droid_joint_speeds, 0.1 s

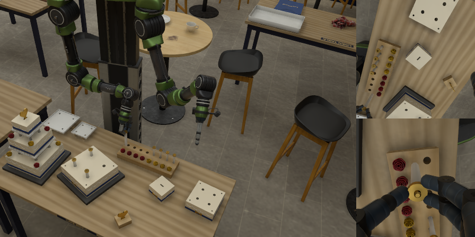R joints -78 -2 96 -40 -94 -91, 228 126 898, 0 0 -100, -97 25 0, 14, tips 0 -16 144, 12 15 146, -12 15 146. L joints 49 23 116 29 -107 151, 439 550 1194, 0 0 -100, 100 4 0, 126, tips 0 75 145, 12 -74 147, -12 -74 147. Torso joints 768. Base. Camera 1623 569 2293, -75 -8 -66, -17 98 7

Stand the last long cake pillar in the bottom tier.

[0.55, 0.03, 0.23, 0.04, 0.15, -0.58, 1.00, 0.000, 0.000, 0.000, 0.000, 0.000, 0.000, 0.000, 0.000, 0.000, 0.00, 0.00, 0.00, 0.00, 0.00, 0.00, 0.00, 0.000, 0.000, 0.000, 0.000, 0.000, 0.000, 0.000, 0.000, 0.000, 0.000, 0.000, 0.000, 0.00]
